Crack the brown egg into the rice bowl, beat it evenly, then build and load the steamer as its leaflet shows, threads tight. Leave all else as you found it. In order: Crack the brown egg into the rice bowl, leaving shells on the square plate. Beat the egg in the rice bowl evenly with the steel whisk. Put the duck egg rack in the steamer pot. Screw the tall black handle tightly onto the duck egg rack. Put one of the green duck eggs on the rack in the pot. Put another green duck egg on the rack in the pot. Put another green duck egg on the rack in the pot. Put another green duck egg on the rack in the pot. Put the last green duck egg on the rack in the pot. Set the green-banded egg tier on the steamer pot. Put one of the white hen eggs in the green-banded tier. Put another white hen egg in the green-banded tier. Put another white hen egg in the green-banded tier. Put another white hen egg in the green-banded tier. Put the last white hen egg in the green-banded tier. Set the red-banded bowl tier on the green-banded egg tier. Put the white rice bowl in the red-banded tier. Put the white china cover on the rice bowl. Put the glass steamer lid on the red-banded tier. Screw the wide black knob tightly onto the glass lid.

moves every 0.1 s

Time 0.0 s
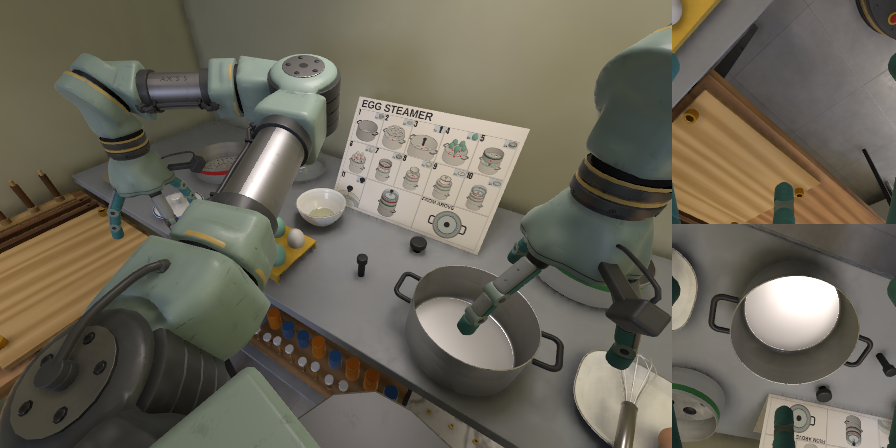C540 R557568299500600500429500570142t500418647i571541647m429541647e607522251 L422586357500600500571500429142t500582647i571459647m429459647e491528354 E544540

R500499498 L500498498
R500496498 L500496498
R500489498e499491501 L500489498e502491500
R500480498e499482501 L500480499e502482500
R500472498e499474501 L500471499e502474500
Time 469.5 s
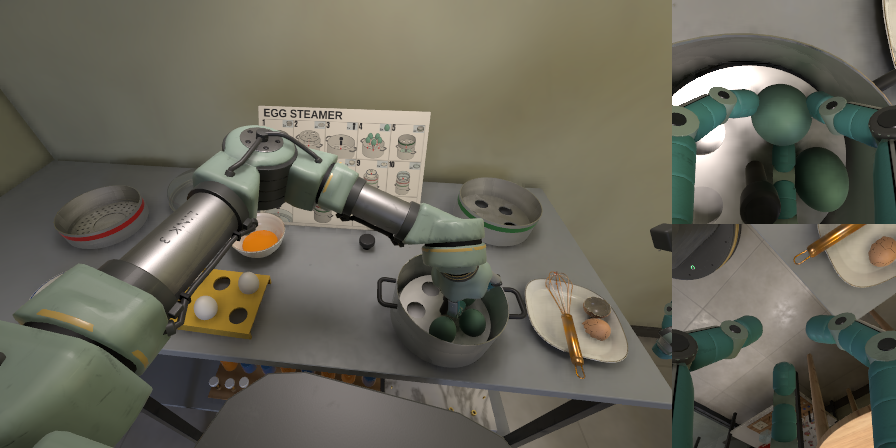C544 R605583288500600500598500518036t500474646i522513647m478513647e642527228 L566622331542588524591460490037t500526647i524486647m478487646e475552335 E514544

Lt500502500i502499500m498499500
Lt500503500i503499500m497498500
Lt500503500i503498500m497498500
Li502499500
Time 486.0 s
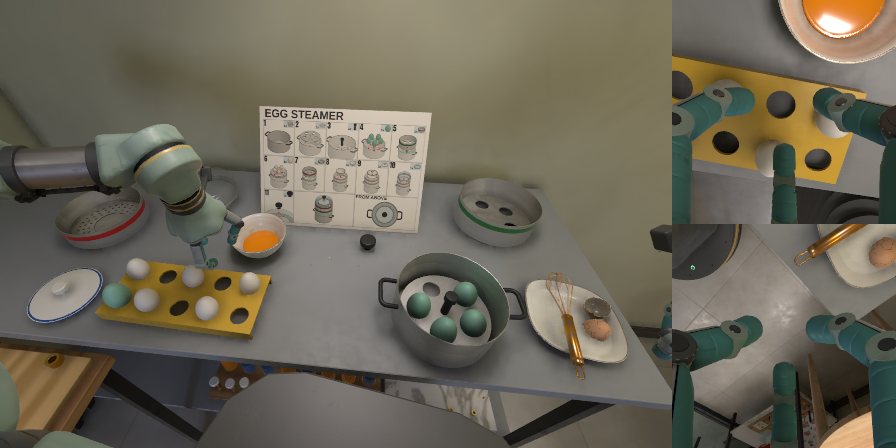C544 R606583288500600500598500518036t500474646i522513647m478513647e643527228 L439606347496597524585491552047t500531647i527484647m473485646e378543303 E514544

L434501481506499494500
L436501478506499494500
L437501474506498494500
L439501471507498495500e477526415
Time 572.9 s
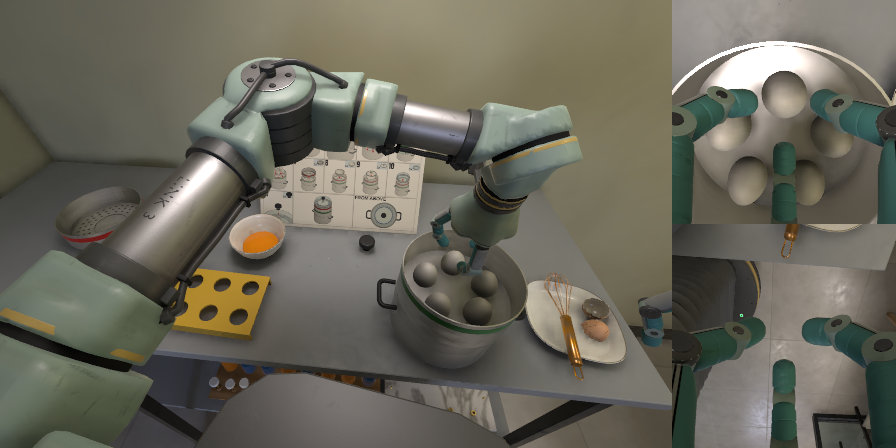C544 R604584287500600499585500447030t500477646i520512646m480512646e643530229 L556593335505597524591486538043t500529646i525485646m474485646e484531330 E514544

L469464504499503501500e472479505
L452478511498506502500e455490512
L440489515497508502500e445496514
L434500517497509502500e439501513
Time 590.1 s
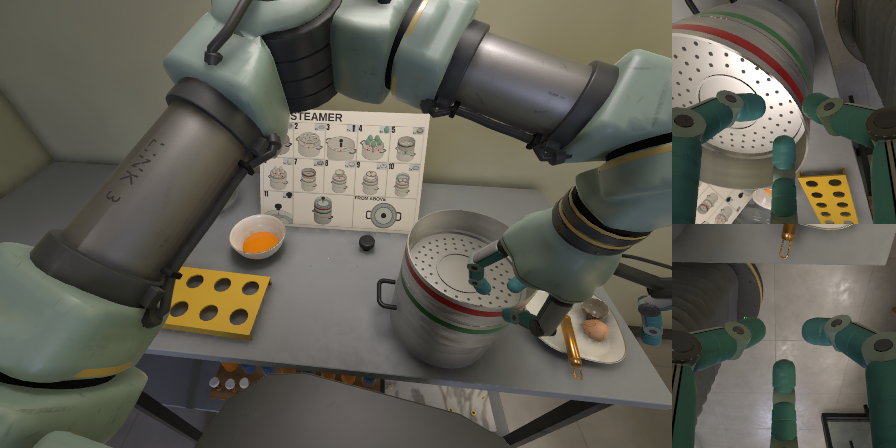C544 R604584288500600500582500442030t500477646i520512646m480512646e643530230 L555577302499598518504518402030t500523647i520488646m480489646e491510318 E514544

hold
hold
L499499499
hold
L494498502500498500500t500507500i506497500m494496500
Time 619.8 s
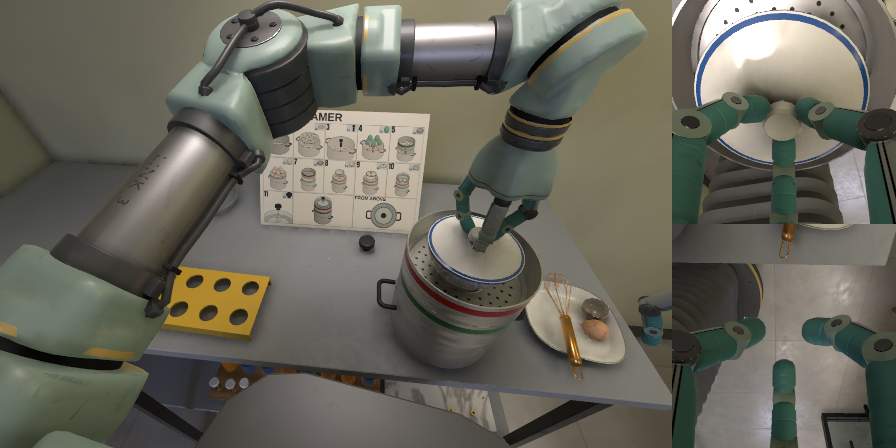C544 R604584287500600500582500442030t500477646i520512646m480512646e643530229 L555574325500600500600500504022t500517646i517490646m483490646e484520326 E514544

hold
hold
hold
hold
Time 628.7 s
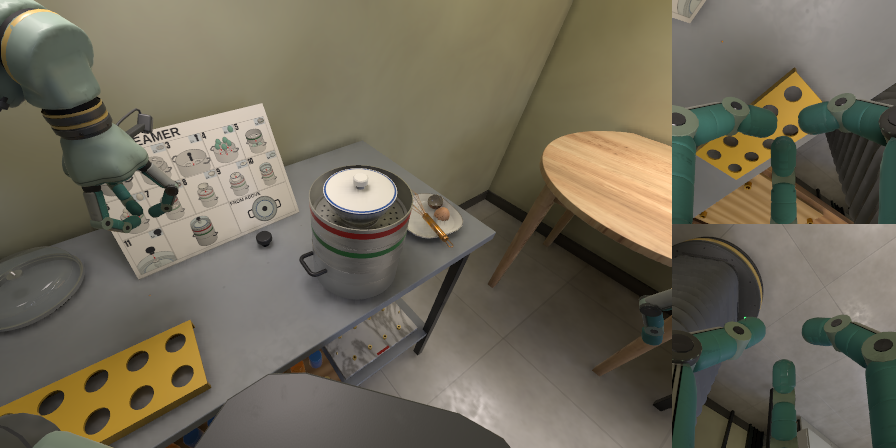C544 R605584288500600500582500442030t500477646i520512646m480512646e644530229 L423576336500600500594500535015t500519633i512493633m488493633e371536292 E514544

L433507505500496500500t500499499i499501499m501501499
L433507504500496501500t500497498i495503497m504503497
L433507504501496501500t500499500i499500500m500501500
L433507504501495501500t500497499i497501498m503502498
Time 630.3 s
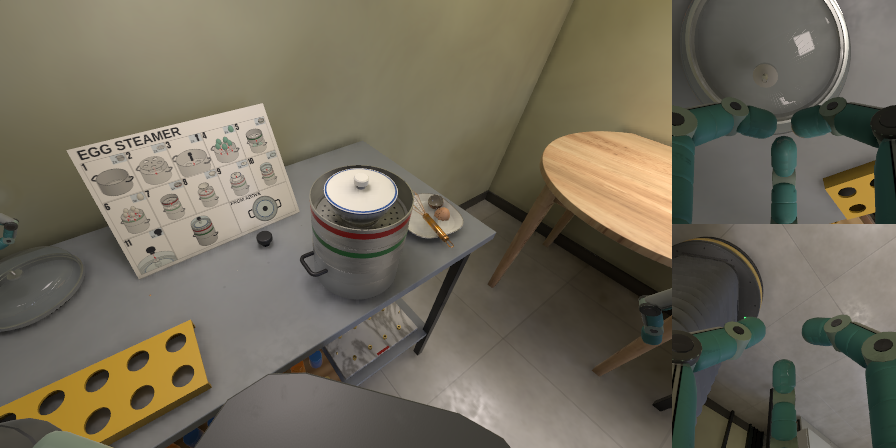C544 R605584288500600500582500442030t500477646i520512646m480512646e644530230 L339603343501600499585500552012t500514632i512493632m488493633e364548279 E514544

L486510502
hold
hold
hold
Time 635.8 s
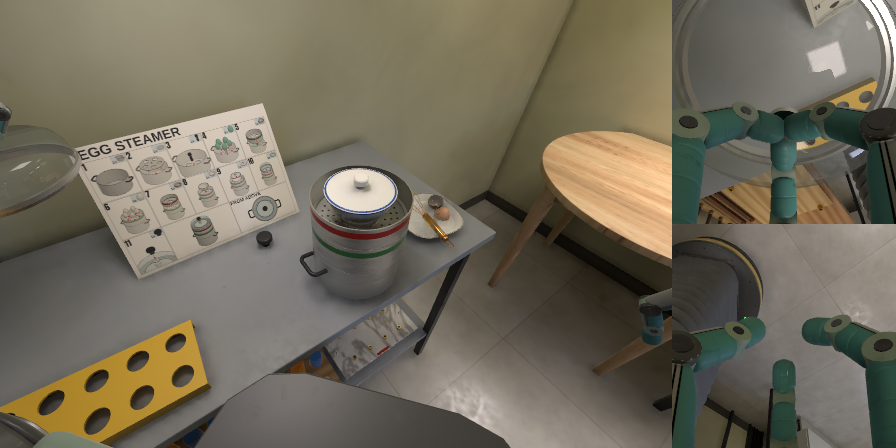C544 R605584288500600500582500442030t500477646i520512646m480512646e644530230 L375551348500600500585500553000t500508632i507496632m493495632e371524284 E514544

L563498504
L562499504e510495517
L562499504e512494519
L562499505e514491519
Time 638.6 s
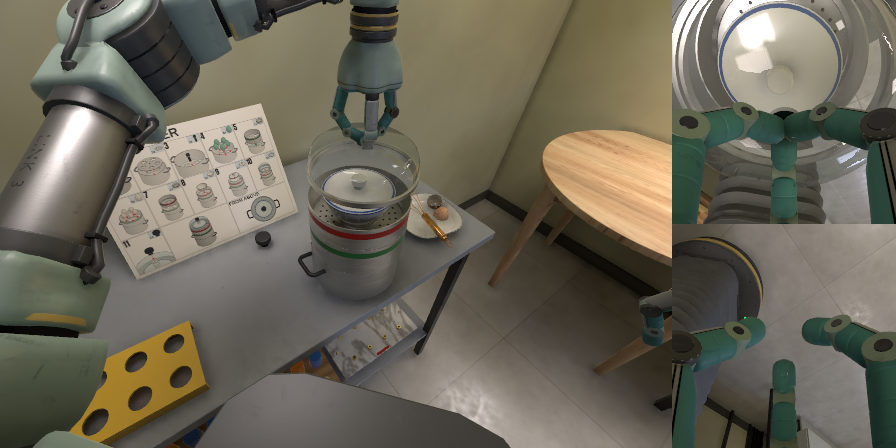C544 R604584287500600500582500442030t500477646i520512646m480512646e643530229 L514557360499600499585501553000t500508632i506496632m493496633e451516332 E514544

hold
hold
hold
hold
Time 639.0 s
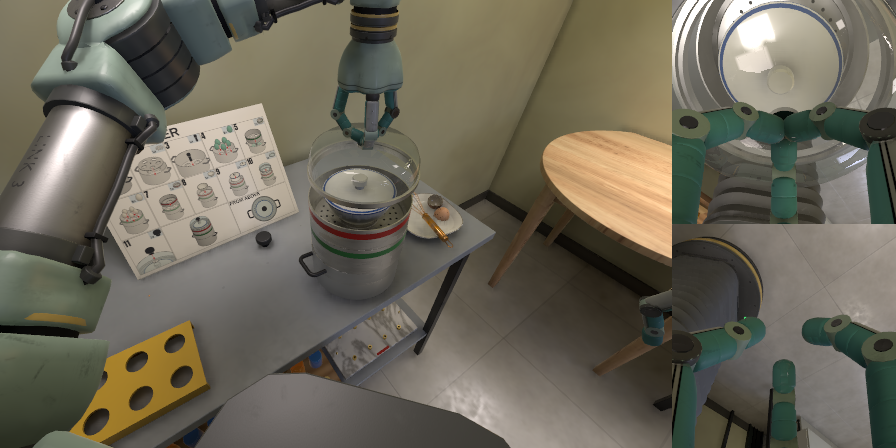C544 R605584287500600500582500442030t500477646i520512646m480512646e644530229 L514557360500600500585500553000t500508632i506496632m493496633e452516332 E514544

L498499499
hold
hold
hold
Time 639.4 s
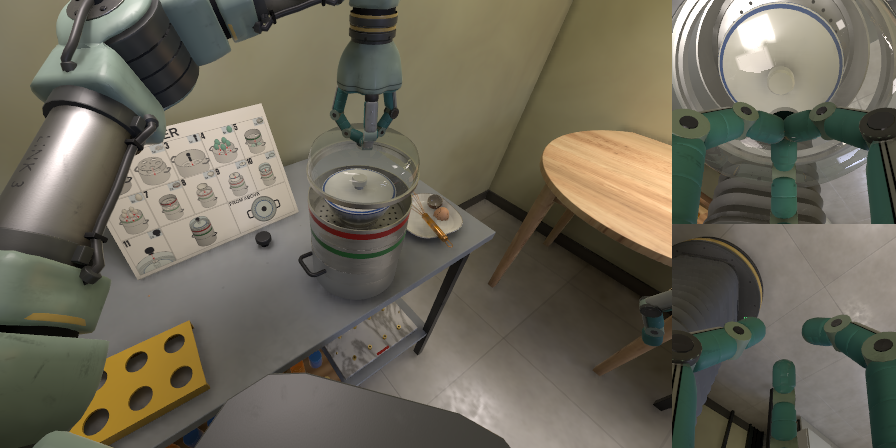C544 R605584287500600500582500442030t500477646i520512646m480512646e644531229 L514557361500600500585500553000t500508632i506496632m493496633e451516332 E514544

hold
L498498498
hold
L498505498m519515480
L498517499
L498527499
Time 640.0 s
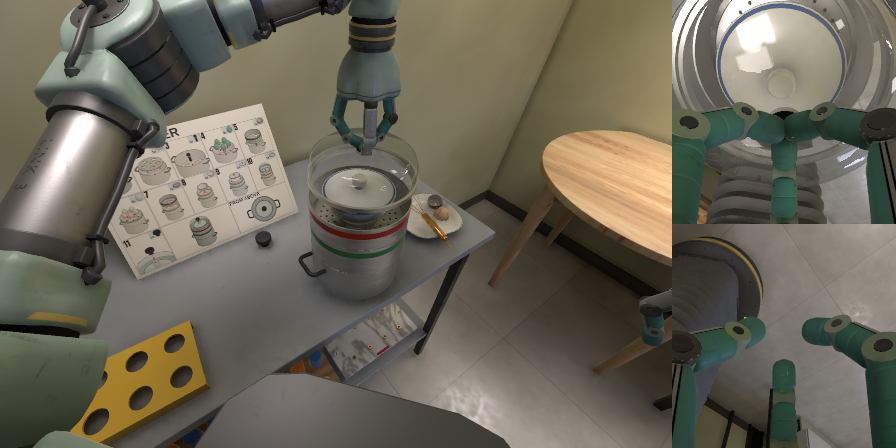C544 R605584287500600500582500442030t500477646i520512646m480512646e643531229 L514561360500600500585500553000t500508632i506496632m492496633e451518332 E514544

L498528500
L499523499
L499517499
L499510498
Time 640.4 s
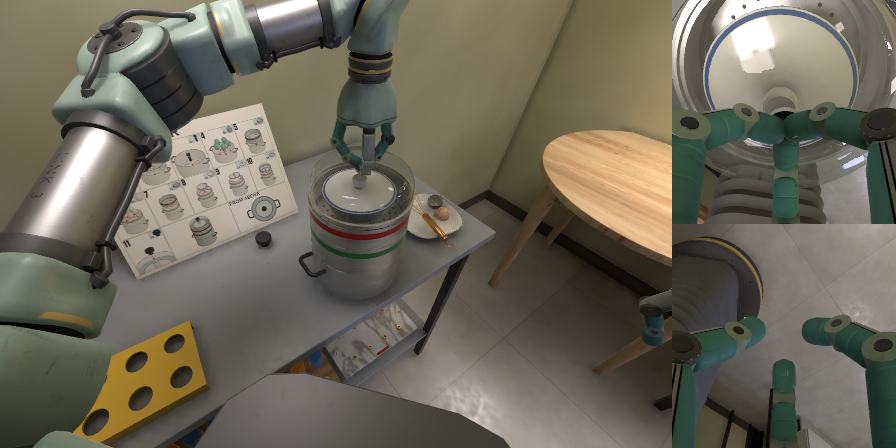C544 R605584287500600500582500442030t500477646i520512646m480512646e644530229 L514570361500600500585500553000t500508632i506496631m492497633e449524334 E514544

hold
Li483512481m521513479
hold
hold
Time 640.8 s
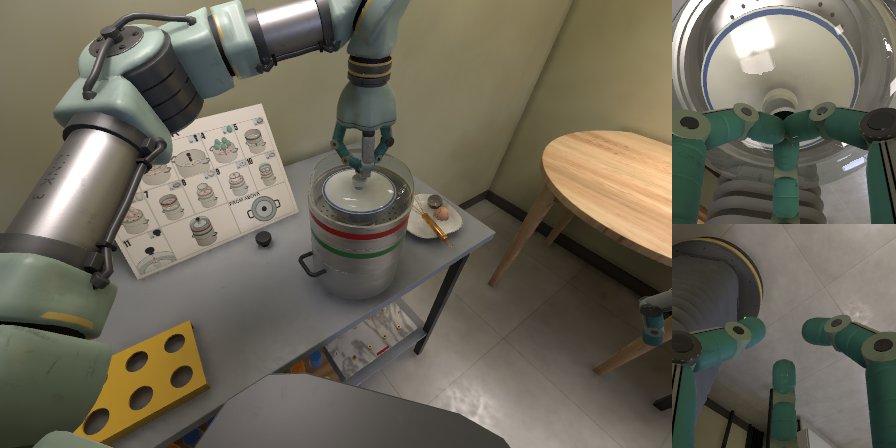C544 R605584287500600500582500442030t500477646i520512646m480512646e643531229 L514570361500600500585500553000t500508632i506496631m492497633e449525335 E514544

L498498499
hold
hold
hold
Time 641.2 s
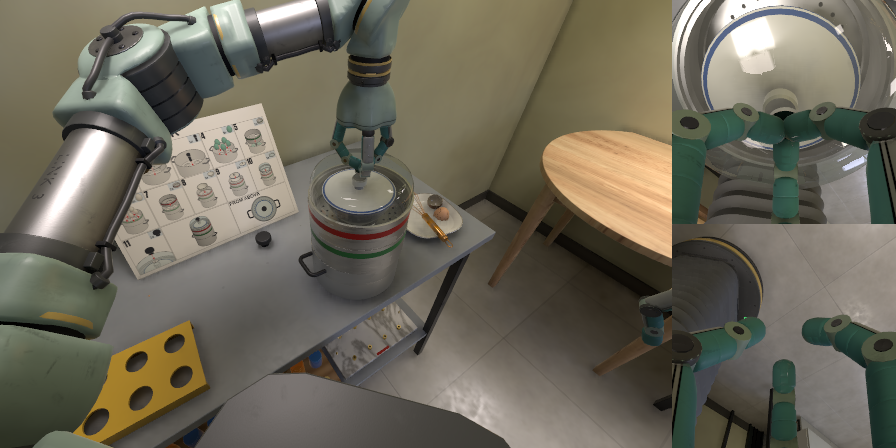C544 R605584287500600500582500442030t500477646i520512646m480512646e643531229 L513570361500600500585501553000t500508632i506496631m492497633e449525335 E514544

hold
hold
hold
hold
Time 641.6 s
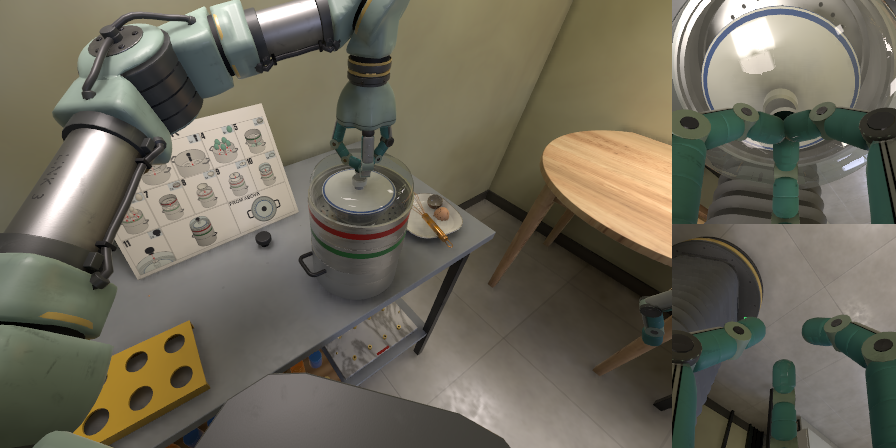C544 R605584287500600500582500442030t500477646i520512646m480512646e643531229 L513570361500600500585500553000t500508632i506496631m492497633e449525335 E514544

Lt500488491i487510488m516509486
Lt500496498i496503497m505503497
Lt500501500i501500500m499500500
L499499499t500503500i502499500m498499500
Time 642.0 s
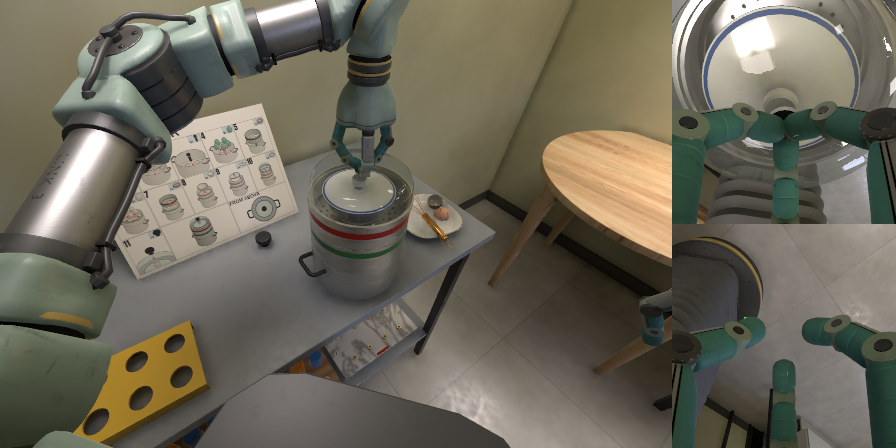C544 R605584287500600500582500442030t500477646i520512646m480512646e643531229 L513570361500600500585500553002t500509633i507495632m491496633e449525335 E514544

Lt500504500i503498500m497498500
Lt500504499i504498499m496498499
Lt500508500i508496500m493495500
hold
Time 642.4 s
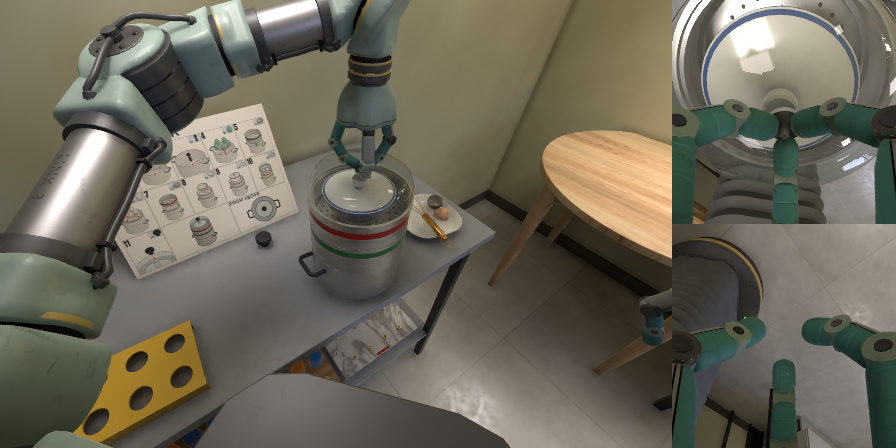C544 R605584287500600500582500442030t500477646i520512646m480512646e643531229 L514570361500600500585500553015t500516632i512492632m486493633e449525335 E514544

hold
Li503499501m499498500
L498497498
L498490498
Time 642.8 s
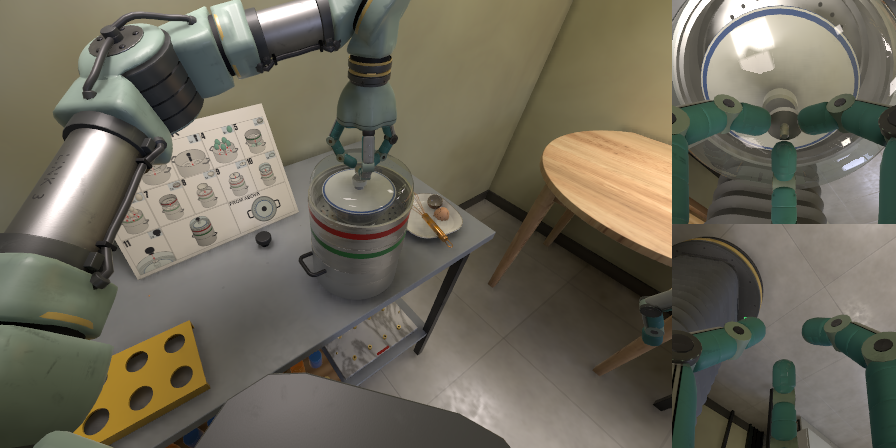C544 R605584287500600500582500442030t500477646i520512646m480512646e643531229 L514570361500600500585500553022t500519633i516491633m484490633e449525335 E514544

L499481499
L499472499
L499469499
L499476499
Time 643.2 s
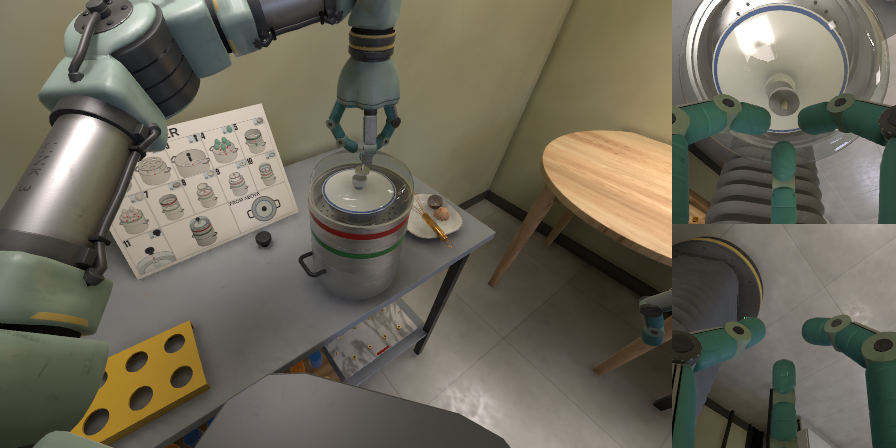C544 R605584287500600500582500442030t500477646i520512646m480512646e644531229 L514562361500600500585500553022t500519633i516491633m484490633e450519333 E514544

hold
hold
L498499499
hold
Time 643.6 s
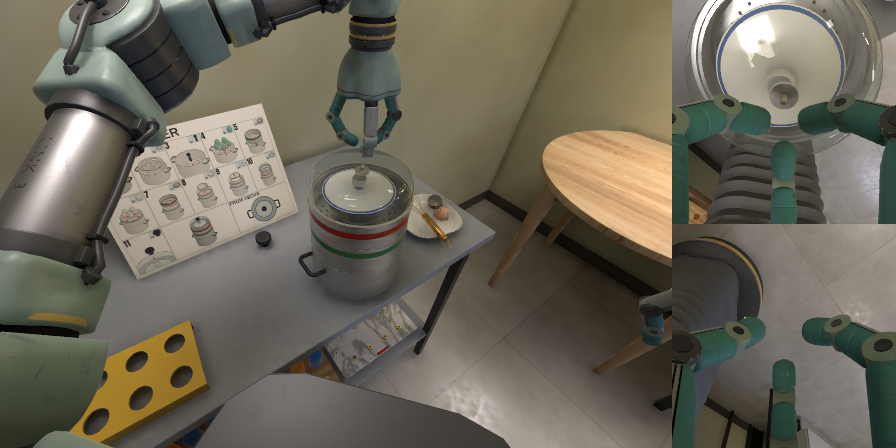C544 R605584287500600500582500442030t500477646i520512646m480512646e643530229 L514559361500600500585501553022t500519633i516491633m484490633e451517332 E514544

Lm499500500
Lt500509507i508495507m492496507
Lt500526514i526485515m475486515
Lt500546515i543475515m458475515
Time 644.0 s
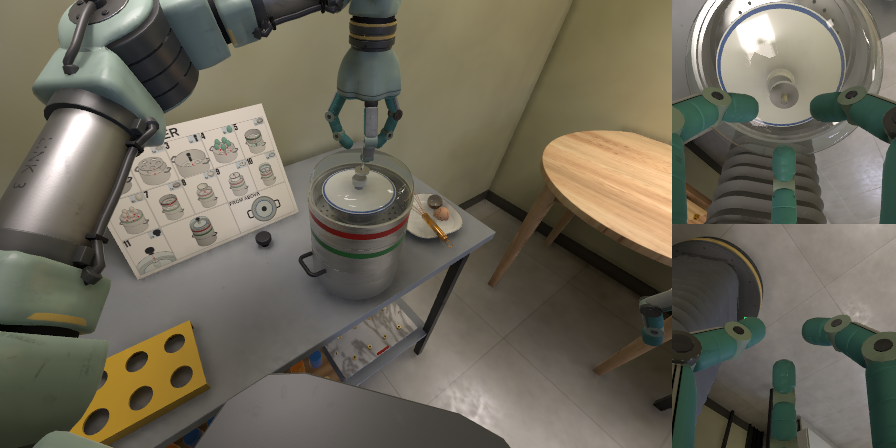C544 R605584287500600500582500442030t500477646i520512646m480512646e643531229 L514559361500600500585500553054t500535643i530482644m470483644e451517332 E514544

Lt500551508i542476508m458476508
Lt500537500i533481499m467481499
Lt500520497
hold
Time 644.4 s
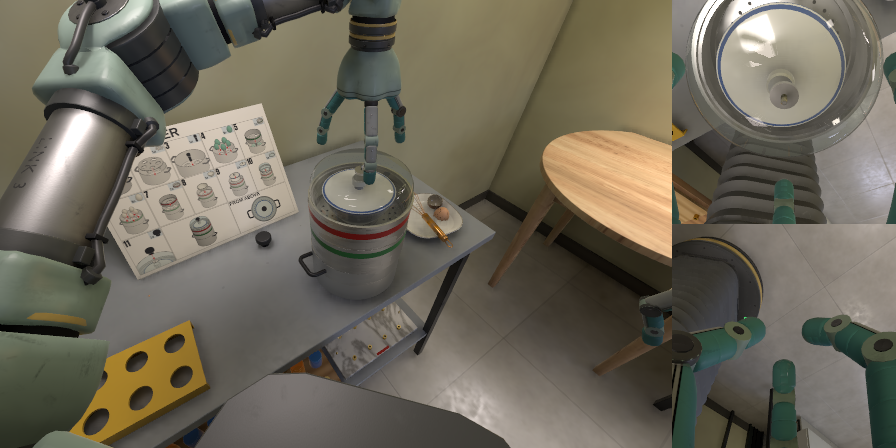C544 R605584287500600500582500442030t500477646i520512646m480512646e643531229 L514559361500600500585500553142t500581647i570460647m431460647e451517332 E514544

hold
hold
L487499503500485500500t500493500i495503500m504502500
L475499506500469500500t500487500i489506500m510506500
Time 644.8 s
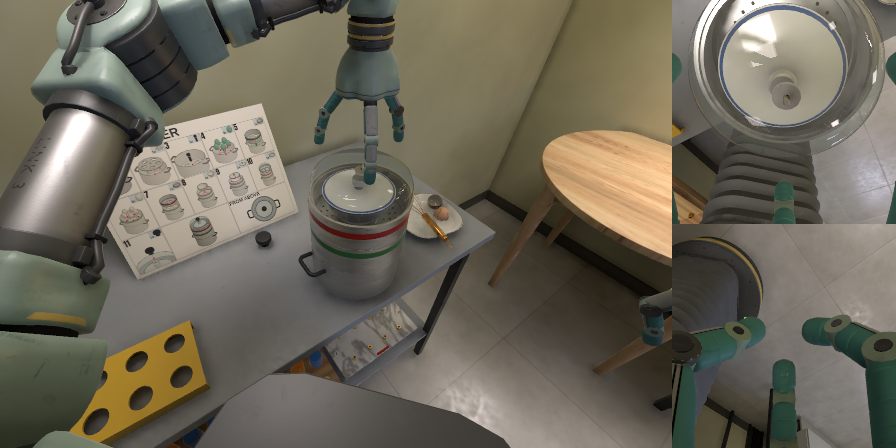C544 R605584287500600500582500442030t500477646i520512646m480512646e643530229 L512559361499600500580501560141t500578647i568461647m432461647e450517332 E514544

L462499510500453500500i490506500m510506500
L457499511500446500500t500491500i490506500m509505500
L455500512500443500500t500494500i490506500m509505500e470512501
L455501512500442500500t500495500i490506500m510505500e471514501
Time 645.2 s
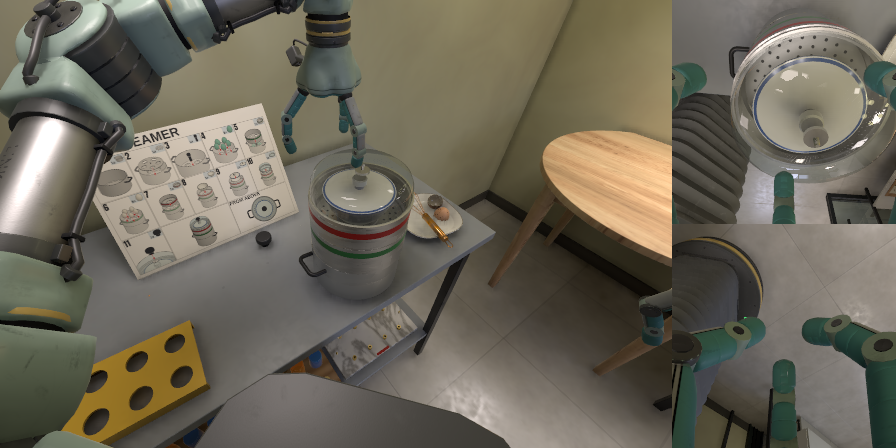C544 R605584287500600500582500443030t500477646i520512646m480512646e644530229 L498559366500600500528500596113t500566647i555468647m444468647e440519333 E514544

L456504512500443500500t500495500i490506500m509505500
L456507512500443501500t500494500i490506500m509506500
L455513512500443501500t500493500i490506500m509506500
L455520512500443501500t500492500i490506500m510506500
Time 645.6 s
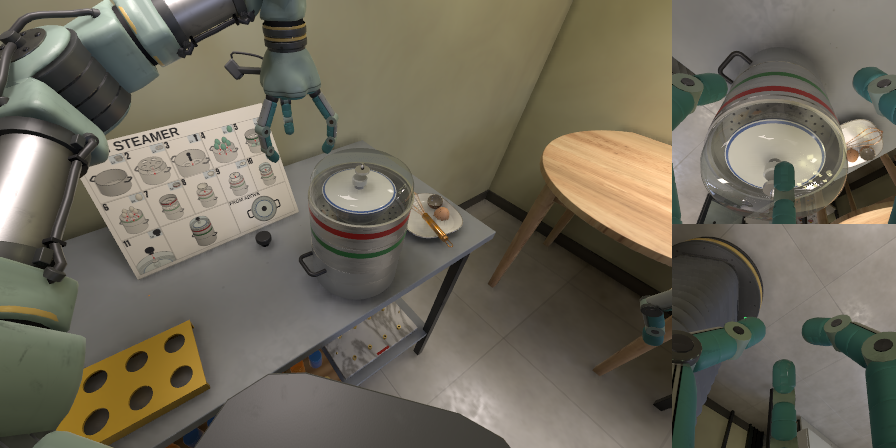C544 R605584287500600500582500442030t500477646i520512646m480512646e644530229 L483563370500600500460500592090t500558647i543475647m455474647e429525332 E514544

L456531512500444500500t500491500i490506500m510506500
L458542511500447500500t500491500i490505500m510506500
L463552510500452500500t500492500i495502500m505503500
L467557509500458501500t500491500i496502500m505502500
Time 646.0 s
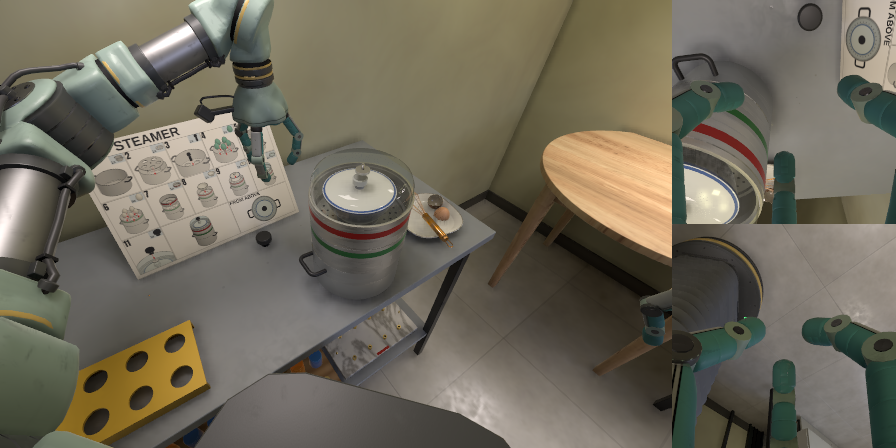C544 R605584287500600500582500442030t500477646i520512646m480512646e644531229 L469578375500600500414500550069t500548647i534480647m464480647e418537332 E514544

L470560508500461501500t500488500m504502500
L472561507500463500500t500497499i494504498m507504498
L474562506501466500500t500488497i483510494m518511494
L477562506501471500500t500496499i497502499m504502499
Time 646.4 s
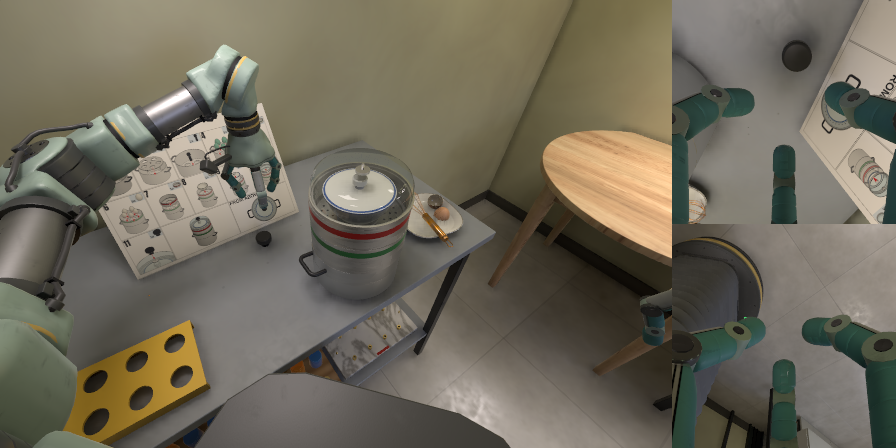C544 R605584287500600500582500442030t500477646i520512646m480512646e644530229 L460600377500600500400500509045t500537645i524486644m476486644e411554329 E514544

L484557504501481500500t500487497i491506497m510505497
L492549502500490500500t500502501i510495503m491494503
L498530499
L500514498t500506502
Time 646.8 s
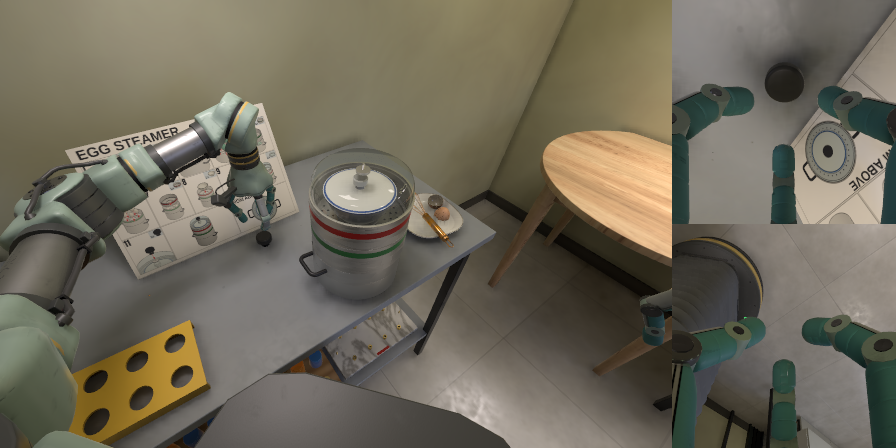C544 R605584287500600500582500442030t500477646i520512646m480512646e644530229 L457615378500600500400500496053t500536646i530483646m471483646e409566327 E514544

Li504497501
hold
Lm499500500
L500500499
L499511499
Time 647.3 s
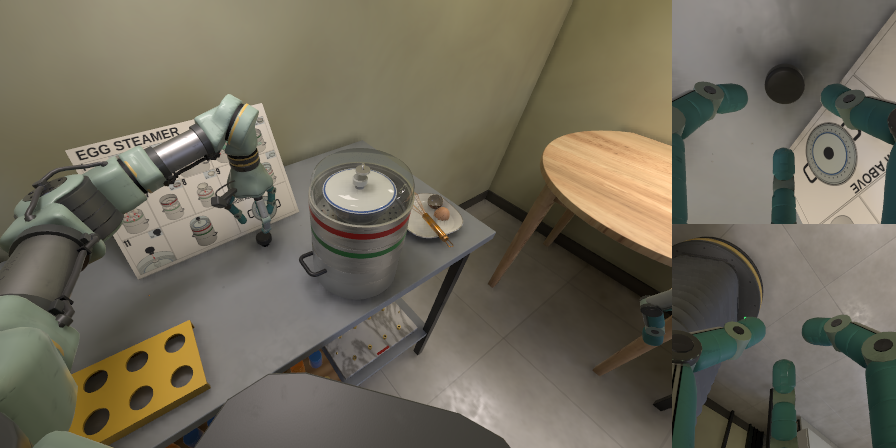C544 R605584287500600500582500442030t500477646i520512646m480512646e644530229 L457616378500600500400500496058t500537646i532482646m468482647e409566327 E514544

L499523498
L498532497
L499532497
L499527498
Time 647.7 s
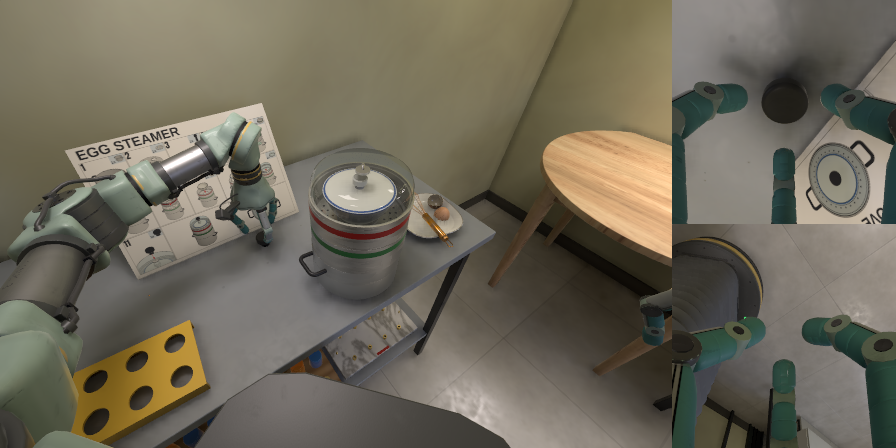C544 R605584287500600500582500442030t500477646i520512646m480512646e644530229 L456625378500600499400500496058t500537646i532482646m468482647e409572326 E514544

L499521499
L499512499
hold
hold
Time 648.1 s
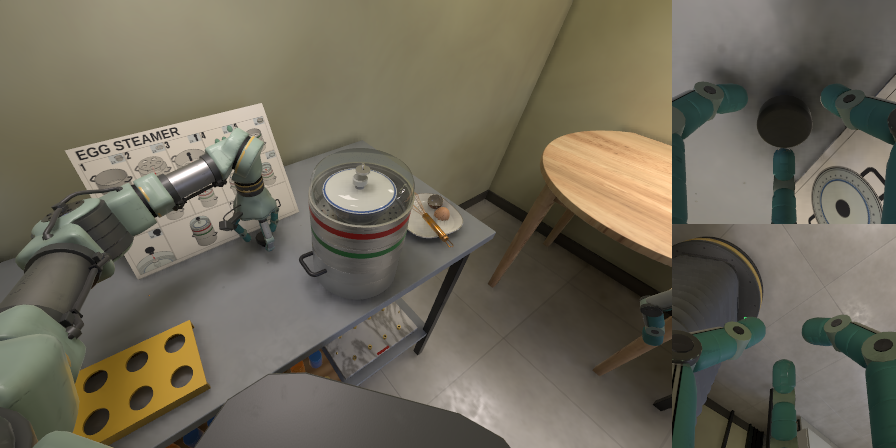C544 R605584287500600500582500442030t500477646i520512646m480512646e644530229 L456631378500600500400500496058t500537646i532482646m468482647e409575325 E514544

hold
Lt500496500i497502500m504502500
Lt500495500i496502500
Lt500495500i496502500m504502500
Lt500495500i496502500m504502500
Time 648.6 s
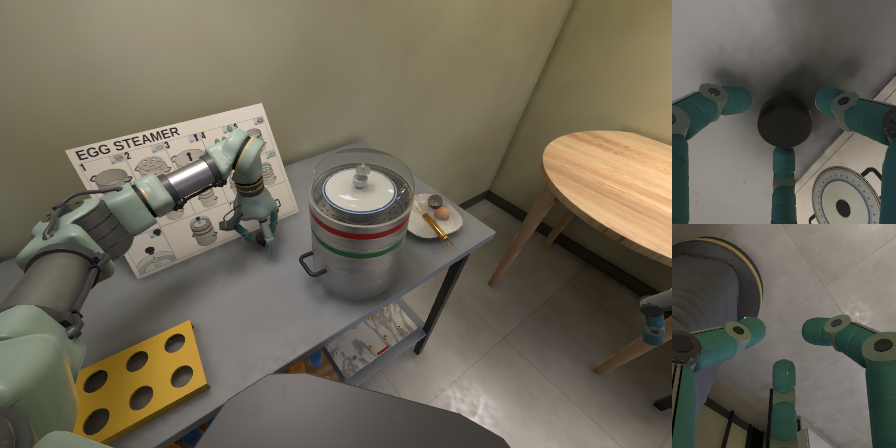C544 R605584287500600500582500442030t500477646i520512646m480512646e644530229 L456631378500600500400500496050t500533646i529483646m472484647e409575325 E514544

Lt500495500i496502500m504502500
Lt500495500i496502500m504503500
Lt500495500i496503500m504503500
Lt500495500i496503500m504503500
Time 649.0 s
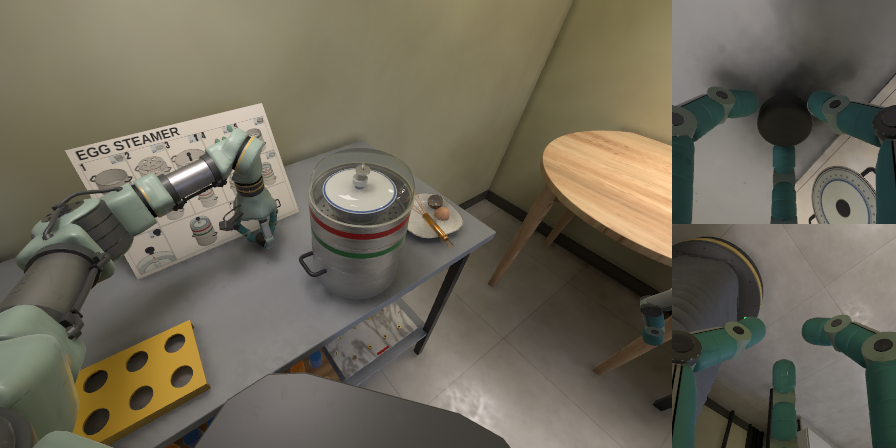C544 R605584287500600500582500442030t500477646i520512646m480512646e644530229 L456631378500600500400500496039t500527646i524486646m476486647e409575325 E514544

Lt500495500i496503500m504502500
Lt500501500i496502500m500500499
Lt500499500i499500500m501501500
Lt500489496i488507495m514508494
Lt500480491i479512488m524514488
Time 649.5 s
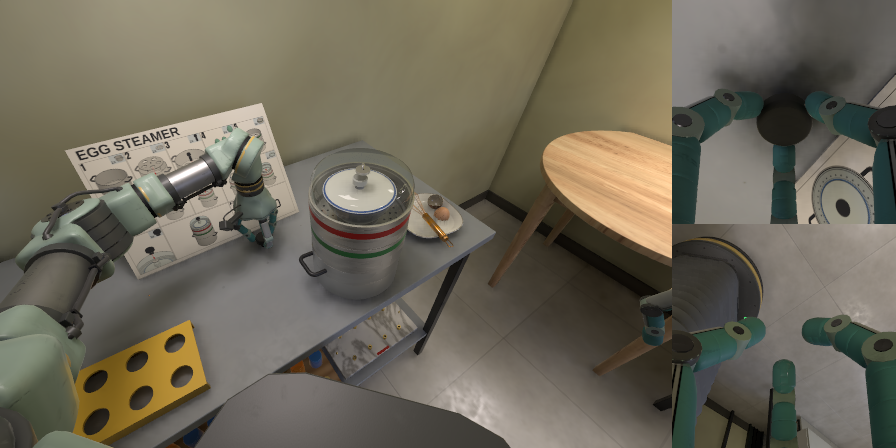C544 R605584287500600500582500442030t500477646i520512646m480512646e644530229 L456631378500600500400500496034t500525647i521488647m477487647e409575325 E514544

Lt500480491i477513487m525515487
hold
Lm523515487
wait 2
L500485499
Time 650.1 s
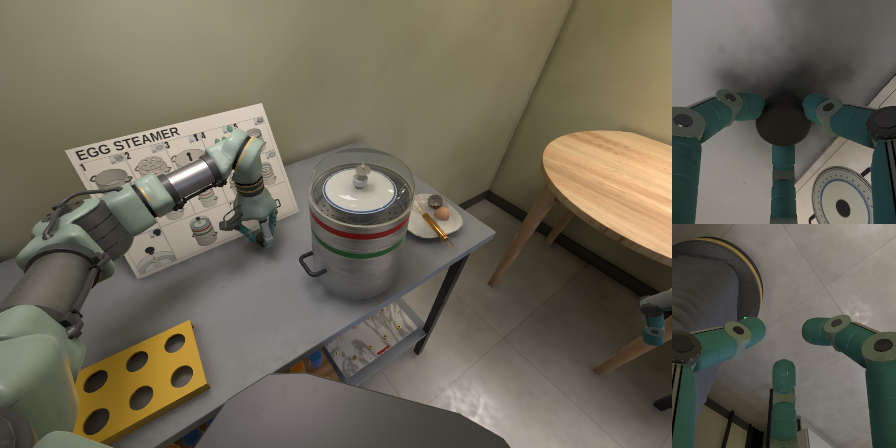C544 R605584287500600500582500442030t500477646i520512646m480512646e644530229 L456631378500600500400500496031t500523646i520488646m479487646e409575325 E514544

L501471499500499500500
L507453497500496500500
L514445495500494500500
L520438493500492500500e510460513
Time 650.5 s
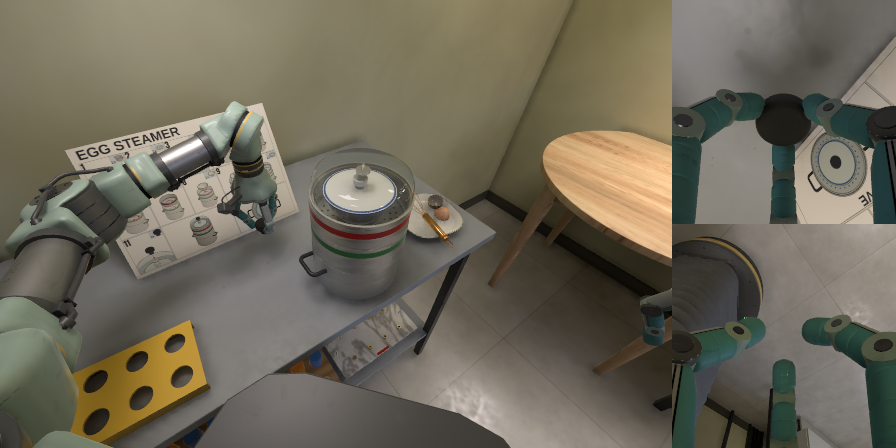C544 R605584287500600500582500442030t500477646i520512646m480512646e644530229 L459616377500600500400500492031t500523646i520488646m479487646e409568327 E514544

L523435492500491500500e513458513
L524434491500490500500e516453513
L524434491500489500500e517454511
L524434492500489500500e520452509
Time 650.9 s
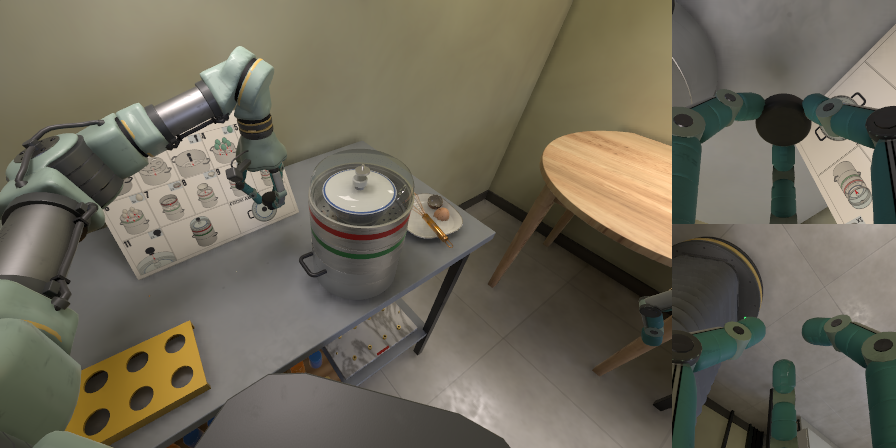C544 R605585287500600500582500442030t500477646i520512646m480512646e644531229 L468594374500600500402500479031t500523646i520488646m479487646e413553331 E514544

L524434492500490500500e522450507
L526436491500489500500e525452505
L529437490500488500500e528451503
L536444487499484500500e533457502
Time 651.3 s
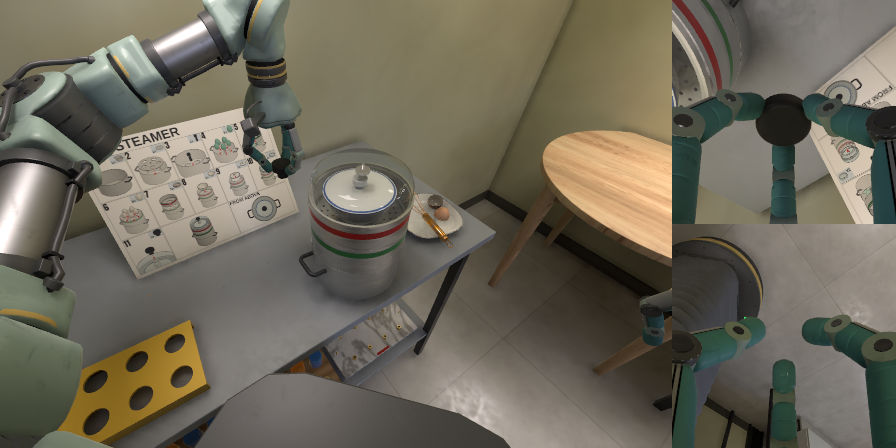C544 R605584287500600500582500442030t500477646i520512646m480512646e644531229 L476574372500600500405500468031t500523646i520488646m479487646e421536332 E514544

L545452485499481500500
L552463483500478500500
L555470483500477500500e549477503
L555475482500477500500t500479490i475514485m526517484
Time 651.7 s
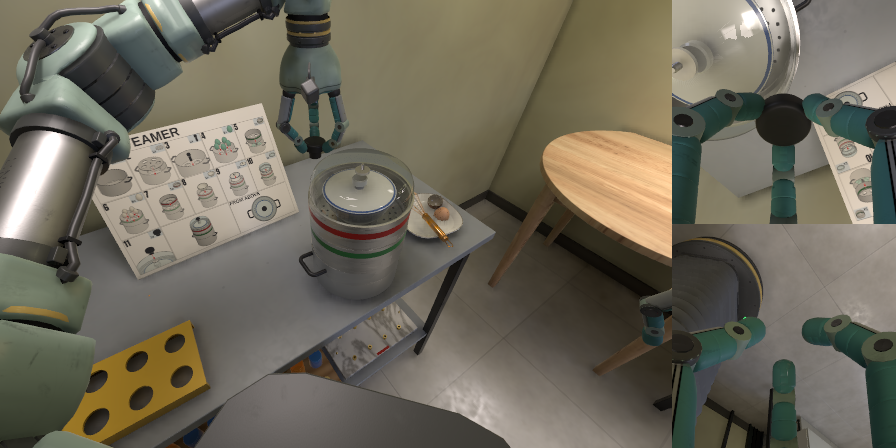C544 R605584287500600500582500442030t500477646i520512646m480512646e644530229 L493560367499600500416499446031t500523646i520488646m479487646e435524334 E514544

L554476482500477499500t500477488i472515482m529519481
L549479483501479499500t500475486i469517479m531520478
L541483486501482499500
L525489491500489500500i470517480
